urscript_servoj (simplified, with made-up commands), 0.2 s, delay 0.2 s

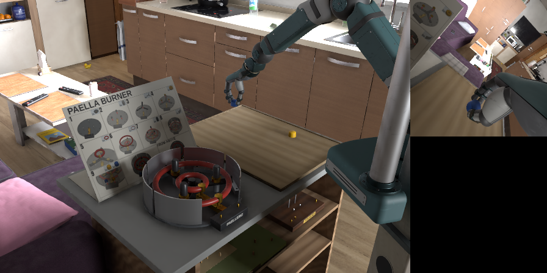R joints -25 40 91 12 0, 644 291 162, 0 0 -100, 90 43 0, 20, tips 15 28 124, 24 62 125, 6 64 125. Torso joints 653. Base. Camera -710 750 751, 86 -22 -46, -24 -97 1
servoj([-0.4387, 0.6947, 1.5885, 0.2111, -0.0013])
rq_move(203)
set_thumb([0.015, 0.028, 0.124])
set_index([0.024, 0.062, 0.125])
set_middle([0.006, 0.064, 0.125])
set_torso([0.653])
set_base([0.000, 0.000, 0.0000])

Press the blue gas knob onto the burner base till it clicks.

servoj([-0.5914, 0.6000, 1.7615, 0.1383, 0.0025])
rq_move(242)
set_thumb([0.017, 0.044, 0.120])
set_index([0.022, 0.053, 0.123])
set_middle([0.006, 0.056, 0.122])
set_base([0.000, 0.000, 0.0001])
